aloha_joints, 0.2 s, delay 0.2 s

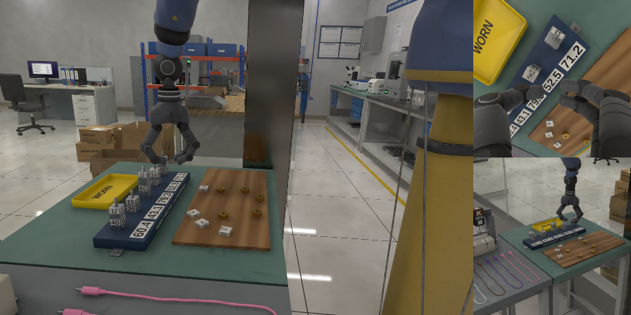R joints -28 104 -107 94 45 9 -18, -183 -921 96, 0 -1 -100, -38 93 -1, 24, tips 0 -24 159, 15 22 160, -15 22 160. Torso joints 903. Base. Camera 629 -837 373, -94 12 -31, 12 99 3
[-0.482, 1.812, -1.862, 1.634, 0.779, 0.153, -0.318, 0.16, 0.000, -0.024, 0.159, 0.015, 0.022, 0.160, -0.015, 0.022, 0.160, 0.903, 0.000, 0.000, 0.000]

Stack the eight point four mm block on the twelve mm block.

[-0.552, 1.795, -1.777, 1.751, 0.753, 0.046, -1.082, 0.16, 0.000, -0.024, 0.159, 0.015, 0.022, 0.160, -0.015, 0.022, 0.160, 0.903, 0.000, 0.000, 0.000]
